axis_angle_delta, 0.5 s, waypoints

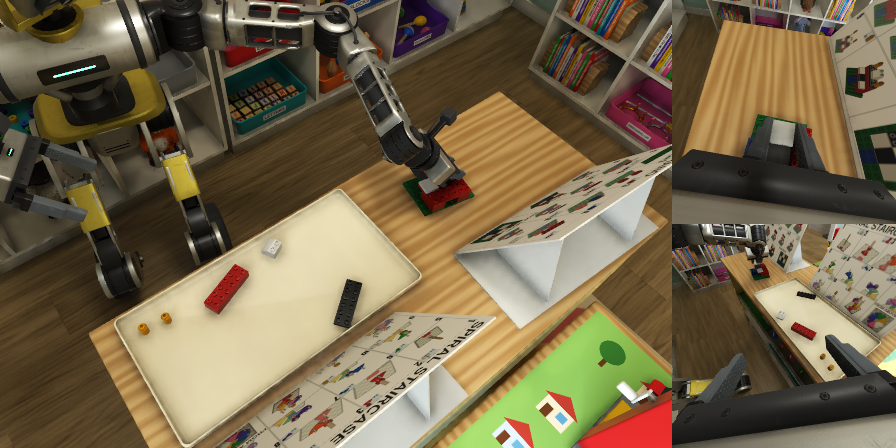R 362 -43 238, 31 76 -57, 95 -25 19, 110. L 466 638 65, 0 73 -69, 100 0 0, 31. Camera 973 78 902, -48 27 -83, 44 90 4

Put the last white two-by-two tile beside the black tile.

right position: 0.0 0.0 0.0
left position: 0.1 0.6 -1.2; rotation: 0.22 -0.32 -0.92 0.1; gripper: 0.0
